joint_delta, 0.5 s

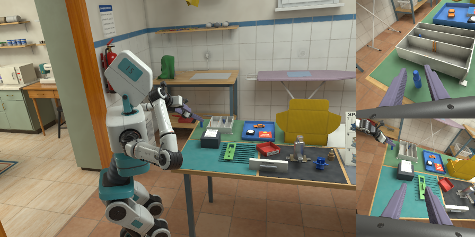R joints 97 61 -28 128 -71 92 18, 354 -162 384, 59 55 -59, 77 -59 22, 42. L joints 32 73 -35 110 -141 50 47, 598 427 67, 81 8 -57, 9 -100 0, 42. Torso joints 257. Base. Camera 75 -1516 907, 16 91 -38, 97 -21 -9

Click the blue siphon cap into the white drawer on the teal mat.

L501500500500500501499462 B500500500
